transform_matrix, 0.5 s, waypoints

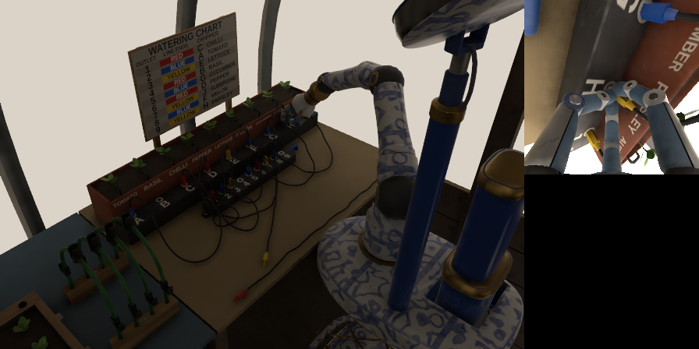R 685 -306 80, 61 10 -78, 79 -12 60, 1, tips 0 -1 143, 12 3 146, -10 6 146. Base. Camera -322 887 1037, 55 -57 -62, -73 -68 -1
matrix: 0.031 0.790 0.613 0.685 0.988 -0.116 0.100 -0.306 0.149 0.603 -0.784 0.080; gripper: 0.001; thumb: 0.000 -0.001 0.143; index: 0.012 0.003 0.146; middle: -0.010 0.006 0.146
base: 0.000 0.000 0.000

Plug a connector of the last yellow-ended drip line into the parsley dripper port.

matrix: 0.030 0.792 0.609 0.684 0.988 -0.115 0.100 -0.306 0.149 0.599 -0.787 0.071; gripper: 0.005; thumb: 0.000 0.007 0.138; index: -0.010 -0.006 0.132; middle: 0.010 -0.007 0.132
